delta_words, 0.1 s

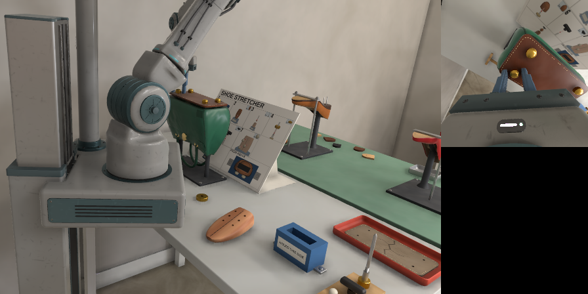R -127 267 1380, 0 100 0, 99 0 -17, 30. Base. Camera 555, 3 32 95, 100 -9 0

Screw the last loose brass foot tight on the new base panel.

R near 1 cw 12 close 30 B500500500
